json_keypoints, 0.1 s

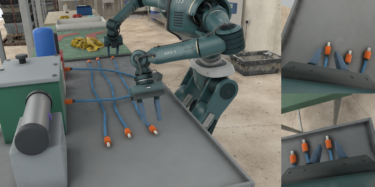R 382 -424 46, 0 -44 -90, -100 -2 1, 42. L 382 508 46, -5 44 -90, 99 10 -1, 42. Base. Camera 609 1395 518, -19 -90 -38, -97 23 -4
{"right": {"points": [382.1, -370.8, 153.8, 413.1, -423.6, 45.9, 350.9, -424.5, 46.5]}, "left": {"points": [388.1, 455.0, 153.6, 412.8, 510.9, 45.8, 351.1, 504.5, 46.2]}, "base": [0.0, 0.0, 0.000]}

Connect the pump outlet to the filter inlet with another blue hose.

{"right": {"points": [382.2, -374.0, 135.8, 413.0, -426.7, 27.9, 350.9, -427.5, 28.4]}, "left": {"points": [391.1, 457.8, 135.9, 413.5, 514.7, 28.1, 352.1, 505.6, 28.4]}, "base": [-0.1, 0.0, 0.000]}
